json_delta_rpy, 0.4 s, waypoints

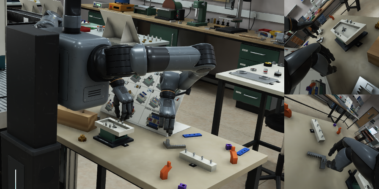R 428 -178 67, 0 1 -100, -76 -65 0, 7, tips 18 29 122, 25 60 123, 6 44 73, -13 40 65. L 420 96 52, 0 0 -100, 9 100 0, 19, tips 17 -29 123, 25 -64 125, 6 -64 125, -13 -41 67. Base. Camera -892 -1221 734, 71 64 -29, 69 -72 8

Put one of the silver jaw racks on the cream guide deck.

{"right": {"position": {"x": -0.4, "y": 0.9, "z": -9.1}, "rotation": {"roll": 0.0, "pitch": -0.1, "yaw": 0.0}, "grip": 0.15, "thumb": {"thumb_x": -1.0, "thumb_y": -4.0, "thumb_z": 1.0}, "index": {"index_x": 1.0, "index_y": 8.0, "index_z": 1.0}, "middle": {"middle_x": 0.0, "middle_y": 0.0, "middle_z": 2.0}, "ring": {"ring_x": 0.0, "ring_y": 0.0, "ring_z": 1.0}}, "left": {"grip": 0.20, "thumb": {"thumb_x": 0.1, "thumb_y": 0.4, "thumb_z": -0.1}, "index": {"index_x": -0.3, "index_y": -0.6, "index_z": 0.0}, "middle": {"middle_x": 0.0, "middle_y": 0.1, "middle_z": 0.0}, "ring": {"ring_x": -0.1, "ring_y": -0.2, "ring_z": 0.1}}}
